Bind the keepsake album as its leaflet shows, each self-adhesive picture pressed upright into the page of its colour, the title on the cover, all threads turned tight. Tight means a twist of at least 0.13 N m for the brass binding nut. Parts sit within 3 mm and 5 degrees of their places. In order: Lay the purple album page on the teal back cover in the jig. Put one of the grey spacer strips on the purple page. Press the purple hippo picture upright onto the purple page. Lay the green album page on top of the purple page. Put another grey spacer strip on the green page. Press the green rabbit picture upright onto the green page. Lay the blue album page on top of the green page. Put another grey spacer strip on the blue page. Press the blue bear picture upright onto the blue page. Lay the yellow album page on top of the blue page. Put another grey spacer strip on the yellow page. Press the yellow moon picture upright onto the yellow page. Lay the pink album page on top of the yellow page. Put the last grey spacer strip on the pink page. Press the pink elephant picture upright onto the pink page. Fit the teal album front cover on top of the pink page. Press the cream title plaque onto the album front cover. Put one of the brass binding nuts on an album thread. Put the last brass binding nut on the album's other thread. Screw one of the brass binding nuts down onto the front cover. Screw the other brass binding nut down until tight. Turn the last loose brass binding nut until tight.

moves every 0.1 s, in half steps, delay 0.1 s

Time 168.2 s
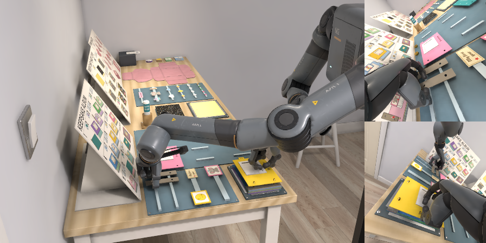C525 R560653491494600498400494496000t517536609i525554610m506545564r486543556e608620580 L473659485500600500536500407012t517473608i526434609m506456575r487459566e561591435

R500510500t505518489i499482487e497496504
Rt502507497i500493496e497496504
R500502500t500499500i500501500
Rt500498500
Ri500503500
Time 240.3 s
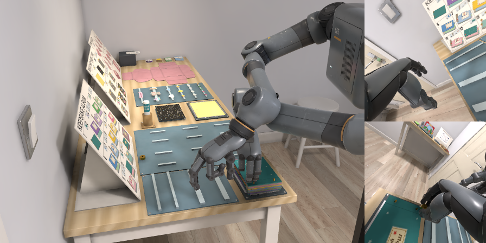C525 R550646471500600500497500400013t517532623i525561625m506561625r486543556e568586581 L517627441497600499594503535074t517497624i528409625m506404624r487460567e599568379

R513508505 Lt500487500i499512500m500512500
R507506501 Lt500484500i499511500m500512500
R503508501 Li499512500m500512500
R502508499 Lt500491500i499512500m500512500
R500508500 Lt500492500i499508500m500512500
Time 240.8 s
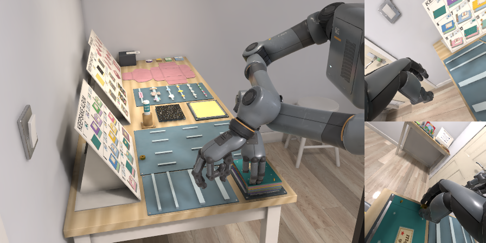C525 R552648472500600500497500400013t517532623i525561625m506561625r486543556e569587582 L517627441497600499594503535037t517478624i526426625m506423625r487460567e599568379

Lt500498500i499506500m500510500
R500502500t501507498i500497499m500494497 Lt500497500m500505500
Lt500498499i500503499m500501499
Rt501508498 Lt501490497i500506498m500503498r500500498
R501500502t501509497m500493497 Lt500499500i500501500m500501500r500499500
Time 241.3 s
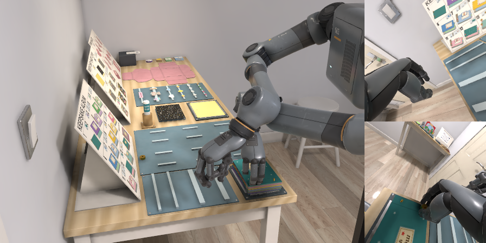C525 R552649471500600500497500400013t517532623i525560624m506561624r486543556e569588582 L517627441497600499594503535021t517472623i525435624m506434624r487460567e599568379

Lt500495499i500503500m500503500r500500499
Rt501510497 Lt500492498i500504499m500505499r500500497
Ri500497499 Lt499503501i500498501m500500501r500500501
Rt501511497m500492497 Li500496501m500498501r500500502
R500500500500512500500t501512497i500496499
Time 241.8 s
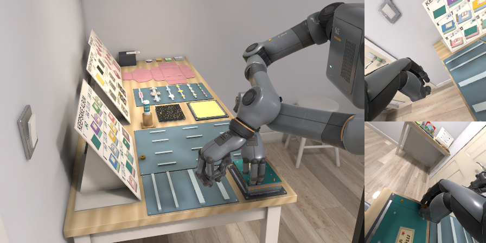C525 R552649471500600500497500400012t517532623i525560624m506561624r486543556e569588582 L517627441497600499594503535013t517467622i525438624m506437624r487460565e599568379

R502500499500534500500t501513496i500495498m500491496
R502500499500562500500
R501502497500586500500t501511497i500497499m500492497
R501502497501598502500t501512496i500496499m500491496
R499500498501604502500t501514496
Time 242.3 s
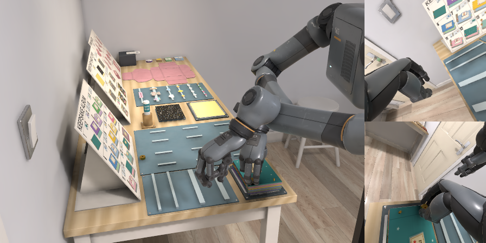C525 R552649471501600500448501415012t517532623i525560624m506561624r486543556e578599582 L517627441497600499594503535020t516471624i525435625m506435625r487460567e599568379

R498500496501602502500i500495499e552566431
R498500496501598502500t501513496
R499500498501584502500
R499500498501562502500t501512497i500496499
R500500500501538502500t500506498i500498499m500496498e510508460
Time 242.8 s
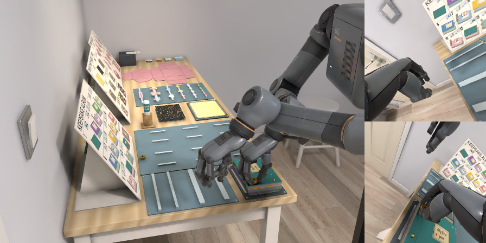C525 R551648470500600499401500484012t517532623i525559624m506561624r486543556e592616564 L517627441497600499594503535020t516471624i525435625m506435625r487460567e599568379

R500500500503518501500t500501500i500501500m500499500
R500500500502504499500t500499500m500501500
Rt500499500i500502500m500501500
Rt500498500i500502500m500502500
Rt500498500i500503500m500503500
Rt500497500i500503500m500504500
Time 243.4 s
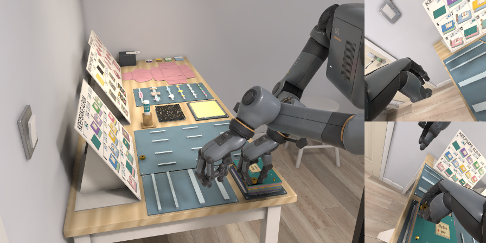C525 R551648470500600500400500496016t517530623i525562624m506563624r486543556e593617559 L517627441497600499594503535020t516471624i525435625m506435625r487460567e599568379

Ri500504500r500499503
Ri500504500r500498506
Rt500499500r500498507
R500494500r500499506
R500484500t500499500r500500504
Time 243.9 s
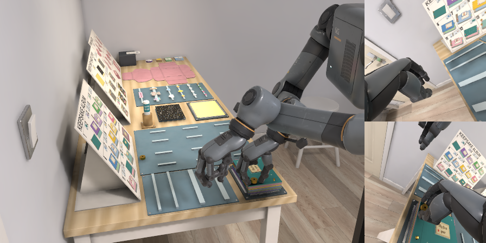C525 R551649470500600500400500495024t517527623i525567624m506567624r487541562e593617559 L517627441497600499594503535020t516471624i525435625m506435625r487460567e599568379

R496478502r500500503
R488482508
R473490517
R454496529500498500500
R434500542500496500500
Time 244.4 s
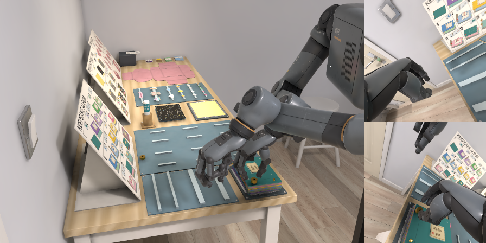C525 R548645472500600500400500495025t517526623i525567624m506567624r487540567e592616560 L517627441497600499594503535020t516471624i525435625m506435625r487460567e599568379

R418500552500496500500e478480543
R411500555500496500500e476476542
R408498557498496501500e477478540
R408500559498496501500e480478536
R408498559500496500500e480476532
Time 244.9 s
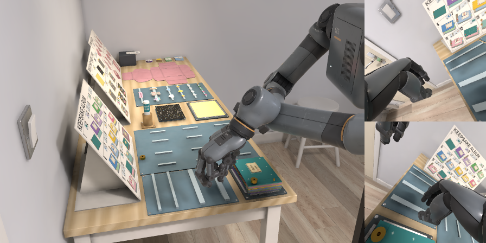C525 R526645485500600500400500491025t517526623i525567624m506567624r487540567e586611570 L517627441497600499594503535020t516471624i525435625m506435625r487460567e599568379

R408498559500496500500e479474525
R410500558e479474521
R410500558499496503500e477474517
R409498556e476472514
R408498559501496502500
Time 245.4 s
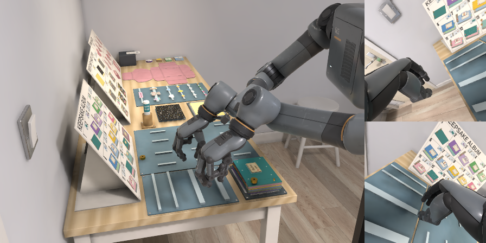C525 R501645501501600500401501488025t517526623i525567624m506567624r487540567e580604576 L517627441497600499594503535020t516471624i525435625m506435625r487460567e599568379

R410498558500496500500
R410502558498496501500
R409508556498496501500
R415518554501496502500
R425528547501496502500
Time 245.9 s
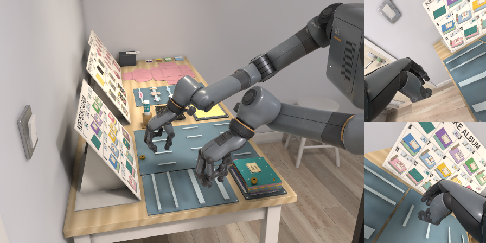C525 R476645516501600500401501484025t517526623i525567624m506567624r487540567e572596575 L517627441497600499594503535020t516471624i525435625m506435625r487460567e599568379

R442532536
R463526524
R482516513
hold
hold
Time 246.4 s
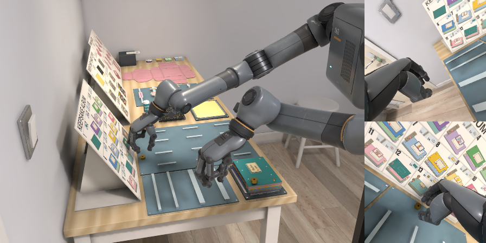C525 R462652525500600500402500482025t517526623i525567624m506567624r487540567e567591568 L517627441497600499594503535020t516471624i525435625m506435625r487460567e599568379

hold
hold
hold
R499506494
R498512487500498500500
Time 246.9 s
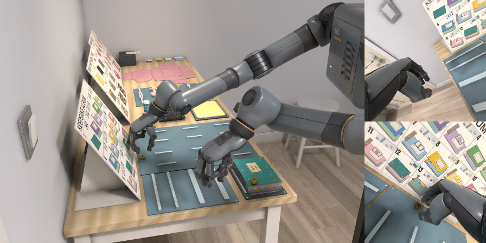C525 R462652525500600500402500482025t517526623i525567624m506567624r487540567e567591568 L517627441497600499594503535020t516471624i525435625m506435625r487460567e599568379

R498516486
R498518487
R499516494
R501514497
R500512500
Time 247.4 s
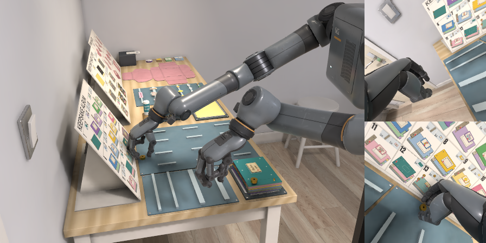C525 R461656522500600500402500481024t517526623i525567624m506566624r487540567e566591563 L517627441497600499594503535020t516471624i525435625m506435625r487460567e599568379

R500510500m500502501
Rm500503501
hold
Rm500504501
Rt500504500i500496500m500497501
hold
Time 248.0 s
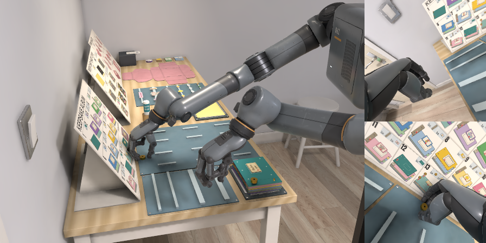C525 R461657522500600500402500481024t517526623i525567624m506566624r487540567e567592562 L517627441497600499594503535020t516471624i525435625m506435625r487460567e599568379

Rt500504500i500496500m500495500
Rt500504500i500496500
R500502500t501505499i500498500m500497499
Rt502516495i499493498m500492497r500500498
Rt503526490i499489496m500487494r500500497
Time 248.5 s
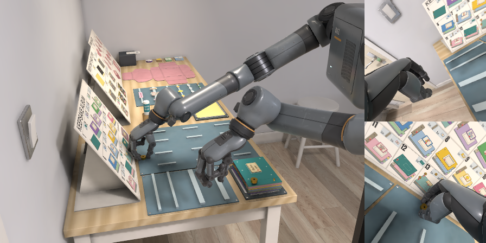C525 R461657522500600500402500481016t516530624i525562625m506562625r487540567e566591562 L517627441497600499594503535020t516471624i525435625m506435625r487460567e599568379

Rt502522492m500489495
Rt502520493m500488495r500500497
Rt502518494m500489495r500500497
Rt502517494i499491497r500500497
Rt501511497i500495498m500493497r500500497
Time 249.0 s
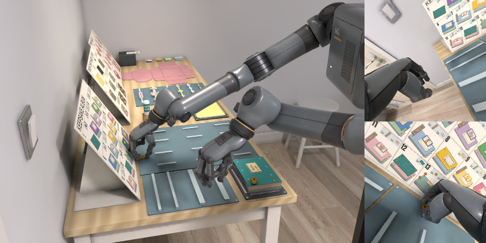C525 R461658522500600500402500481012t517533623i525561624m506561624r487540562e566591562 L517627441497600499594503535020t516471624i525435625m506435625r487460567e599568379

Rt501509498i500496499
R500498500m500494498r500501497 L500496500
R500488500t501511497i500495499m500493497e499484503 L500488500e500486500
R500474500e498470501 L500474500e500472500
R500458500r500501499e500460500 L500460500e500460500
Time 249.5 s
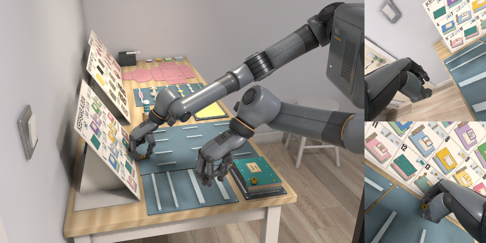C525 R461657522500600500402500481013t517532623i525561624m506561625r487541558e566590562 L517626441497600499594503535020t516471624i525435625m506435625r487460567e599567379

R503450501t501511497e500456504 L500452500e500454500
R500444500e499454507 L500446500e500450500
R500452500e499458503 L500452500e500456500
R500458500e500458500 L500458500e500460500
R500458500e500458500 L502458499e500458500
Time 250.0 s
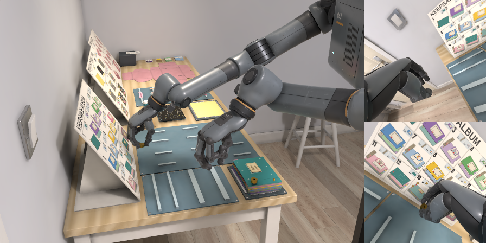C525 R461644522500600500402500481013t517532623i525561624m506561624r487542557e566579563 L517613441497600499594503535020t516471624i525435625m506435625r487460567e599555379

R500456500e500458500 L502456499e500456500
R501458502e500458500 L500458500e500458500
R501460502e499458498 L500458500e500458500
R500458500e500458500 L501458502e500458500
R500458500e500458500 L500458500e500458500
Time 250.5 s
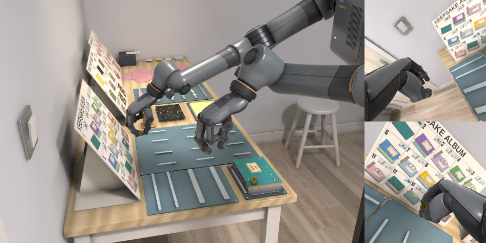C525 R461632522500600500402500481013t517532623i525561624m506561624r487542557e566567563 L517602441497600499594503535020t516471624i525435625m506435625r487460567e599543379

R500458500t500510497m500494498r500501499e499458498 L500460500e500460500
R500466500e500458496 L500466500e500462500
R500478500e499466494 L500478500e501472502
Re500484496
hold
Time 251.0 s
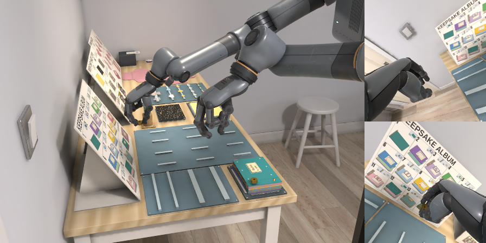C525 R461623522500600500402500481013t516532623i525561624m506561625r486543556e566556562 L517592441497600499594503535020t516471624i525435625m506435625r487460567e599533379

Rt501509497
hold
L503498501
R504498498t501511497
R511498495500496500500t501512497m500493497
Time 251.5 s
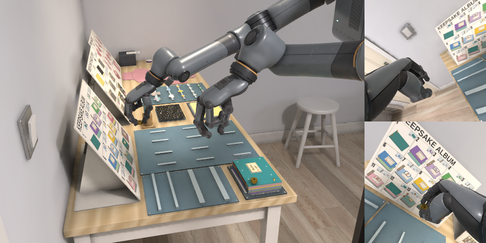C525 R461623522500600500402500481013t516531623i525561624m506561625r486543556e566556562 L517592441497600499594503535020t516471624i525435625m506435625r487460567e599533379

R523498489500490500500t501513496i500495498
R545498479500482500500
R567500468500472500500t501512497
R583500461500466500500m500492497
R594498455499462498500t502513496i500494498
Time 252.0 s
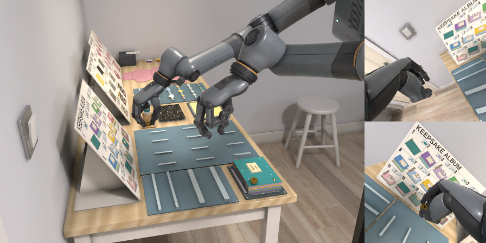C525 R471623517500600500405500468013t516532623i525561624m506561625r486543556e571561571 L517592441497600499594503535020t516471624i525435625m506435625r487460567e599533379

R597500452499460498500
R596500450499460498500e525506543
R596500450499460498500
R597500452499458498500t501512497i500495499
R597502452499458498500
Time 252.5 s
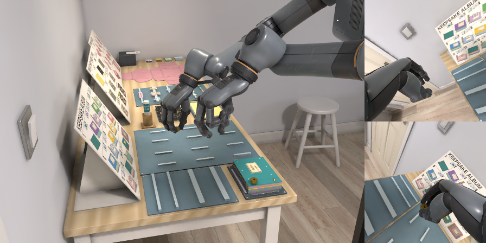C525 R499623503499600500425499434012t517532623i525561624m506561625r486543556e580565585 L517592441497600499594503535020t516471624i525435625m506435625r487460567e599533379

R597502452501460497500
R597500452501460497500
R597504452499460498500t501510497i500496499m500494497
R595514453499460498500t501509497
R593526454500462500500t500508498
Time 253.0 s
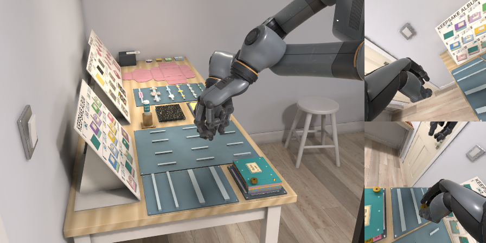C525 R523623492500600500451500413013t517532623i525561624m506561625r486543556e583566589 L517592441497600499594503535020t516471624i525435625m506435625r487460567e599533379

R590538455500464500500i500497499m500495498
R586546457499464498500t500509498i500496499e498508486
R582554459499466498500t501510497
R577558461500468500500
R576554464500468500500
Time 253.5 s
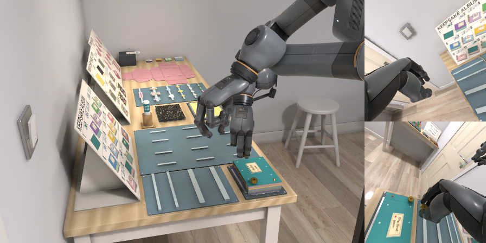C525 R547634481500600500483500401013t516531623i525561624m506561625r486543556e584568585 L517592441497600499594503535020t516471624i525435625m506435625r487460567e599533379

R567544468499472498500t501508498
R548530475499480498500
R529520486500488500500
R513508494
hold
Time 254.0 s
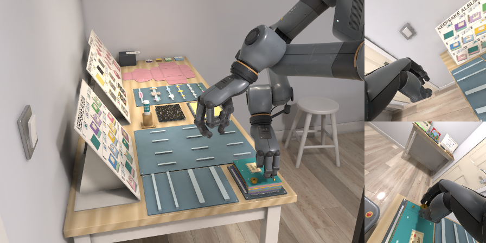C525 R562644473500600500505500400013t517531623i525561625m506561625r486543556e584572579 L517592441497600499594503535020t516471624i525435625m506435625r487460567e599533379

hold
R503500501
R510502502
R518504505
R521506508
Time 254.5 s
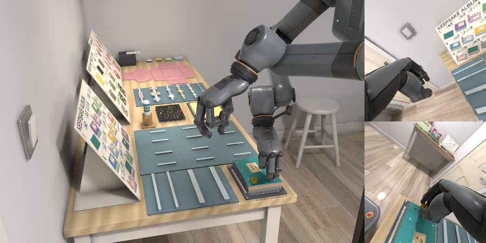C525 R564645473500600500506500400013t517531623i525561625m506561625r486543556e584572579 L517592441497600499594503535020t516471624i525435625m506435625r487460567e599533379

R517508508502498499500
R511508504
R505506502500500500500
R503506501
R501508502
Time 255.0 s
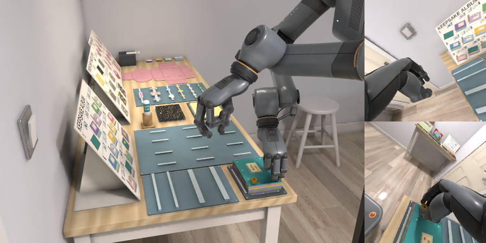C525 R567647474500600500506500400013t517531623i525561625m506561625r486543556e587573580 L517592441497600499594503535020t516471624i525435625m506435625r487460567e599533379

R500508500
R500506500
hold
hold
hold
R503500501500524500500
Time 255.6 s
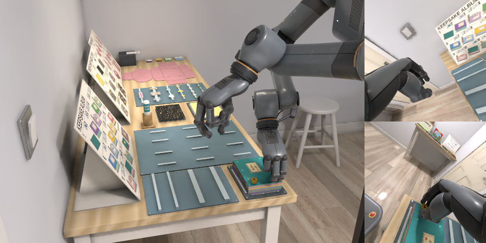C525 R567648474500600500506500400013t517531623i525561624m506561625r486543556e587574580 L517592441497600499594503535020t516471624i525435625m506435625r487460567e599533379

R503502501500550500500
R504502500500574500500 L504498505500506500500
R504502500501594502500 L509498509500514500500
R504502498503604501500 L516498515500524500500
R504502498503604501500 L520498519500532500500
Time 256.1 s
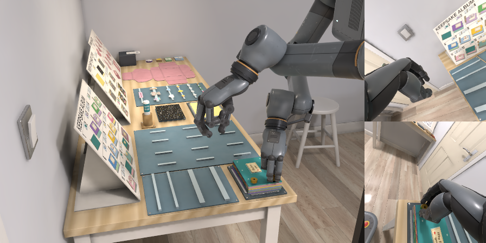C525 R567648474501600499456500410013t516532623i525560624m506562625r486543556e610586578 L518592442497600499595503530020t516471624i525435625m506435625r487460567e600532379

R504502498501600502500i500498499m500492497e619522410 L522500523500536500500
R504504500501592502500 L521500521500536500500
R504502500501572502500 L520500524501536497500
R504502500503552501500t500505499m500494498 L521500525501536497500
R504502500503528501500t500502500i500499500m500498500 L523500525500538500500
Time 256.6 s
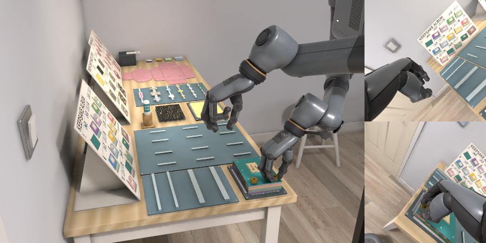C525 R566648473501600499403500474013t516533623i525561624m506563625r486543556e638592556 L523592448498600499600502498020t516471624i525435625m506435625r487460567e604526377

Rt500499500i500501500m500501500 L523500525500538500500
R504492500t500498500 L523504525502536499500
R503484501t500497500i500501500m500501499 L520510524502536499500
R502482504498498501500t500497500i500501500m500501499 L520526524500536500500
R497486508496494500500t500496500i500503500m500503499 L520540524500536500500
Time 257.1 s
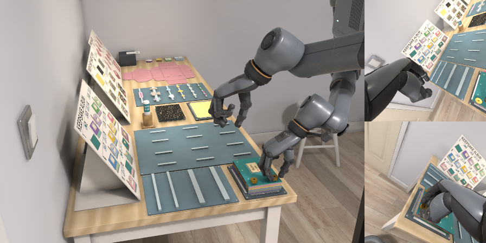C525 R566646473500600500401500486017t516531623i525563624m506565626r486543556e641592552 L529594454498600500593502464020t516471624i525435625m506435625r487460567e606521376

R490492520494486501500r500498504 L522558523499536498500
R484498536487476502500t501503500i500497500m500496500r500497511 L522572523499536498500
R476502556481466502500e484494596 L521586525502538499500
R470500567477456502500i500495500m500495500e467484622 L521596525502536499500
R464498574472450502500t500502500i500499500m500498499e445470637 L520600524500536500500
